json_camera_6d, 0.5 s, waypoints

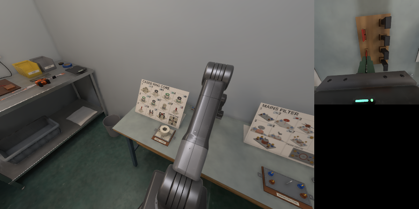R 411 134 961, 0 77 64, -88 -30 37, 2. Base. Camera 790, 0 -77 -64
{"arm": {"position": [0.411, 0.134, 0.961], "rotation": [-0.475, 0.566, -0.673, -0.880, -0.302, 0.367], "gripper": 0.002}, "base": [0.000, 0.000, 0.000]}

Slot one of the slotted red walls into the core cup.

{"arm": {"position": [0.407, 0.112, 0.940], "rotation": [-0.429, 0.581, -0.692, -0.903, -0.273, 0.331], "gripper": 0.000}, "base": [0.000, 0.000, 0.000]}
